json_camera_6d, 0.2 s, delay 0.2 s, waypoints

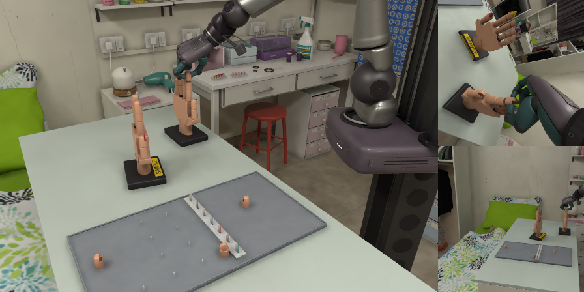R -97 -207 1086, -26 57 78, -85 24 -46, 5, tips 16 33 106, 18 61 108, 7 45 63, -10 43 56, -22 42 51. Base. Camera 528, 0 -89 -46
{"arm": {"position": [-0.097, -0.207, 1.086], "rotation": [0.452, 0.783, -0.427, -0.854, 0.240, -0.462], "gripper": 0.005, "thumb": [0.016, 0.033, 0.106], "index": [0.018, 0.061, 0.108], "middle": [0.007, 0.045, 0.063], "ring": [-0.010, 0.043, 0.056], "little": [-0.022, 0.042, 0.051]}, "base": [0.000, 0.000, 0.000]}

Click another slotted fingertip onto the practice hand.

{"arm": {"position": [-0.094, -0.189, 1.095], "rotation": [0.463, 0.778, -0.425, -0.848, 0.248, -0.468], "gripper": 0.000, "thumb": [0.021, 0.060, 0.087], "index": [0.025, 0.033, 0.087], "middle": [0.007, 0.045, 0.063], "ring": [-0.010, 0.042, 0.056], "little": [-0.022, 0.042, 0.051]}, "base": [-0.001, -0.001, 0.000]}
